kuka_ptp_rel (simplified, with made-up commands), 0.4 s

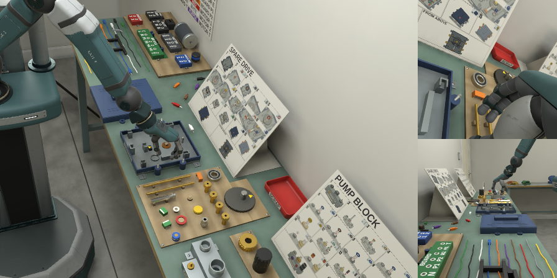R joints -58 34 114 -7 0, 343 483 91, 2 3 -100, 53 85 3, 30, tips 15 24 125, 24 69 125, 6 69 125. Torso joints 677. Base. Camera 1304 85 1109, -65 37 -67, 39 91 12

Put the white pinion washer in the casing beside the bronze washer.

PTP_REL {A1 0.16, A2 0.34, A3 -0.39, A4 0.14, A5 -0.02}
GRIP(30.0)
SET_base({forward 24.4, left -0.2, turn_left -0.34})
